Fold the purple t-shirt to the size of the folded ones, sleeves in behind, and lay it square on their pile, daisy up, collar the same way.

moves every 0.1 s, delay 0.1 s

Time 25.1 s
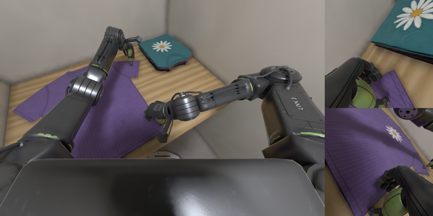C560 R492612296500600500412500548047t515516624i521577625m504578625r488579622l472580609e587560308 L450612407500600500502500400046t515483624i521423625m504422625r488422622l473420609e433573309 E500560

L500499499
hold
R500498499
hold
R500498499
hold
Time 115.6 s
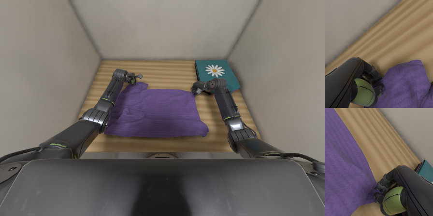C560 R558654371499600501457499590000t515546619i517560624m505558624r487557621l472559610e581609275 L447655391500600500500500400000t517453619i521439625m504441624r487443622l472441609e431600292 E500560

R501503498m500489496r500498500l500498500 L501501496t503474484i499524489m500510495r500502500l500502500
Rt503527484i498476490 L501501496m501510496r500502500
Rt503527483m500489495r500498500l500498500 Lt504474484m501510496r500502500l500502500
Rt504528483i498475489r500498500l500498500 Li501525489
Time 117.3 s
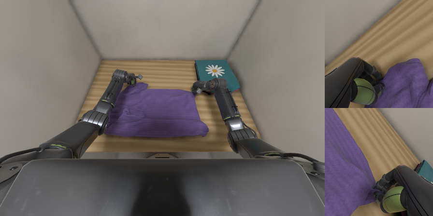C560 R558654371499600501457499590000t518548620i521561626m505556625r487551621l473553610e581609276 L446655390500600501500501400000t519451620i523439626m503449623r487449622l472447609e431601291 E500560

R501503500t503529481 L500499500500500500500
R502501501500500499500 L499496503501500500500r500501500
R504498503501500499500t503530481 L497491505m502508496l500501500
R506494505502500500500 L496487507502500500500
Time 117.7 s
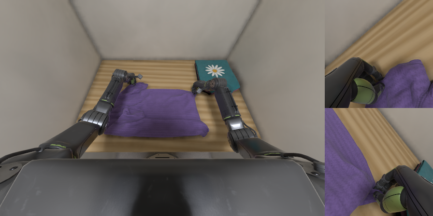C560 R558654372500600501457499590000t518548620i522560626m505556625r487551621l473553610e581609276 L446654391500600501500501400000t519451620i523438627m503449623r487450622l472447609e431601291 E500560

R507491507503500500500m500488494l500499500 L495483507503500500500t503470480i496530486
R506488507504500500500r500499500 L495482506504500500500
R505487505504500500500m500487494 L495481505504500500500
R505487504504500500500i498471487 L495480503504500500500
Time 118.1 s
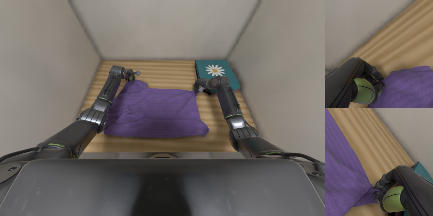C560 R561650375500600506457494590000t518549620i522561626m503555625r487550621l473552610e582608276 L444647394500600506500506400000t519451620i523439627m504448623r487450622l472448609e429599292 E500560

R504488502504500500500t503530480 L496479501504500500500
R504489500505500499500i498470487l500499500 L496480499505500500500
R504489498506500499500t504531480r500499500 L496480497506500500500
R503489497506501500500i499470486 L496481495506500500500
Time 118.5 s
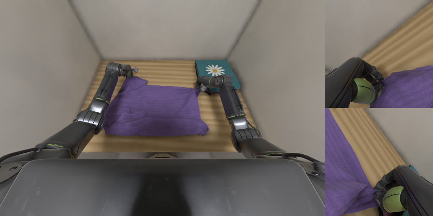C560 R563645376500599514457488589000t517548621i521560627m502553625r487550621l473551610e584608274 L442638395500599514500514401000t519451620i523439627m504448624r487450622l472448609e426600289 E500560

R503490497505501500500t504532479m502488494 L497480495506500500500
R503490497505500500500i498470486 L497480495505500500500
R502490497506500500500r500499500 L497480495505500500500
R502490497507500500500l499499500 L497481494506500500500
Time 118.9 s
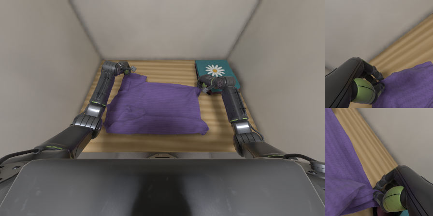C560 R564641375500598522457480588000t518548621i522560627m501552625r487549621l473551609e586610270 L441630393500598522501522402000t519451620i523438627m504448624r487450622l472448609e423602286 E500560

R502490496506500500500i497469486 L497481493507500500500
R502490496506500500500 L498481492507500500500
R501491495507500500500 L499481491506500500500
R500491495507500500500t503533478 L500482490506500500500
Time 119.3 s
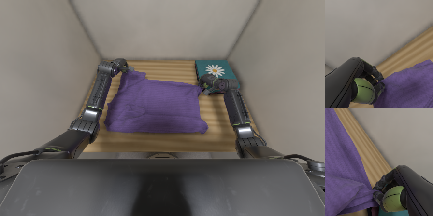C560 R565637374500595532457471586000t518548621i522560627m501552625r487548621l472550610e587611266 L440622391500595532501532405000t519451620i523438627m504448624r487450622l472448609e420605282 E500560

R500492494506500500500 L500483488506500500500
R500492494505500500500 L500485486505500500500
R499493492505500500500 L500486485505500500500e492504489
R500493492505500500500 L500487484505500500500
